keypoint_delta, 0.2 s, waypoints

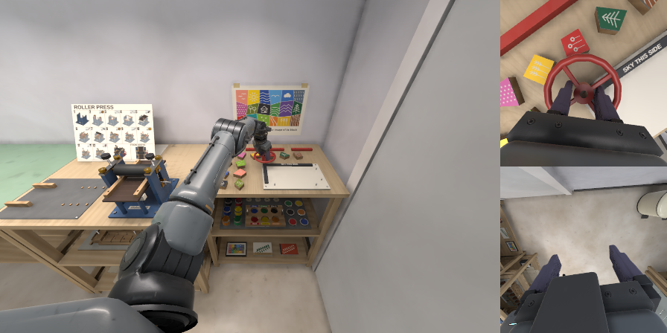R 298 342 -384, 0 100 0, 12 0 -99, 94. L 86 544 834, 23 95 23, 71 0 -71, 41. Base. Head 83 36. Camera 602, 0 59 80, 100 0 0

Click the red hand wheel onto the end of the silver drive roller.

R500500500 L492497493491500507505500493 B500500500 E500500
